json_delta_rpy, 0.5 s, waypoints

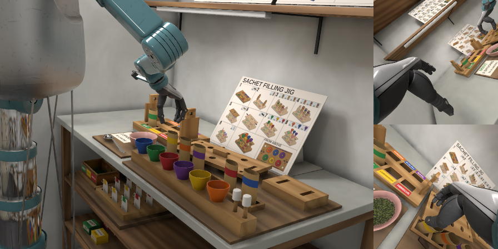R 289 -406 138, 1 0 -100, 76 -65 0, 42, tips 15 18 124, 21 75 126, 4 75 125. L 464 101 232, 27 -44 -86, -45 73 -52, 96, tips 15 12 123, 21 -106 124, 4 -106 125. Base. Camera -1029 -821 495, 93 25 -26, 28 -96 7

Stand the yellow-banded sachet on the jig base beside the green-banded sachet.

{"right": {"position": {"x": -37.6, "y": -24.1, "z": -12.2}, "rotation": {"roll": -0.1, "pitch": 0.7, "yaw": 0.5}, "thumb": {"thumb_x": 0.1, "thumb_y": -0.2, "thumb_z": 0.0}, "index": {"index_x": 0.0, "index_y": 0.1, "index_z": 0.0}, "middle": {"middle_x": 0.0, "middle_y": -0.3, "middle_z": -0.1}}, "left": {"position": {"x": 0.1, "y": 0.0, "z": -0.2}, "rotation": {"roll": 0.1, "pitch": 0.0, "yaw": 0.0}}, "base": {"forward": 0.1, "left": 0.0, "turn_left": 0.0}}
